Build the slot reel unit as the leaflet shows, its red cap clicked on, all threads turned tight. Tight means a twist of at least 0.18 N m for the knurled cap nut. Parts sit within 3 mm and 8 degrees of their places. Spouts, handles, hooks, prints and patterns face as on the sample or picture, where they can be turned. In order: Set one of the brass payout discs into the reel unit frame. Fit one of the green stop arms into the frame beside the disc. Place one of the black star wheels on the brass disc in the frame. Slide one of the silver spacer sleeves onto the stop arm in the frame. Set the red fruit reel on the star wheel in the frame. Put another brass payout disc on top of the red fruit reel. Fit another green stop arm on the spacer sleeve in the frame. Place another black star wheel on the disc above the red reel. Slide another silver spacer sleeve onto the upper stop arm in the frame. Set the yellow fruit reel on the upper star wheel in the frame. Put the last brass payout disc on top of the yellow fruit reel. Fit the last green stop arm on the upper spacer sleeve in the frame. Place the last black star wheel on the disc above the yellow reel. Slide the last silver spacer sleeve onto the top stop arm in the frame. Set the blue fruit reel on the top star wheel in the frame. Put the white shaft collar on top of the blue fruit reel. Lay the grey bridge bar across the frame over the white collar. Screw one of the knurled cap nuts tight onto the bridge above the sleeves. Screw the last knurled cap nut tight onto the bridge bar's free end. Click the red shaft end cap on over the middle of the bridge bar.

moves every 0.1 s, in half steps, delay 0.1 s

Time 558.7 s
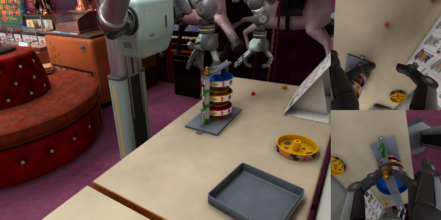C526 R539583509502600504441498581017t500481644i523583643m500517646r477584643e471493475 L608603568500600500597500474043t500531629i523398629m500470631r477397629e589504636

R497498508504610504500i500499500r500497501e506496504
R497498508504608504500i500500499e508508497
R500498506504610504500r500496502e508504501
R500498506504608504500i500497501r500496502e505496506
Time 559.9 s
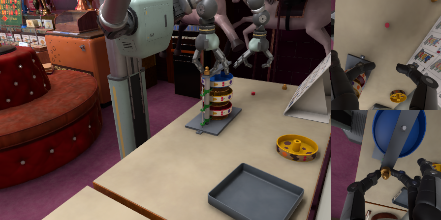C526 R539583509502600504597499476017t500481644i523578645m500517646r477577645e472494475 L607603568500600500597500474043t500531629i523398629m500470631r477397629e589504636

R502498504500534500500
R500498504500530500500
R500496504502530500500
R501498506502530502500e511522491
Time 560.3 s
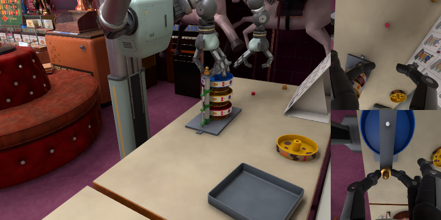C526 R539583509502600504587500450017t500482644i523578645m500517646r477577645e472495474 L607603568500600500597500474043t500531629i523398629m500470631r477397629e589504636

R500498506500524502500e520562476
R500498504500514500500e518558479
hold
hold
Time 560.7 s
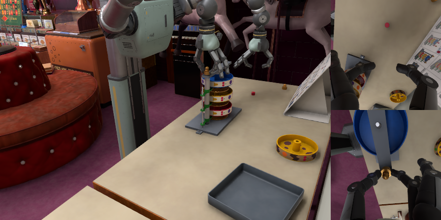C526 R539582509502600504578501437017t500482644i523578645m500517646r477577645e474504471 L607603568500600501597500474043t500531629i523398629m500470631r477397629e589504636

R500496504t500513495m500481492
Rt500504499m500494498
Rt500499500m500499500
R500496504m500501500
Rt500499500
R501498506500490500500
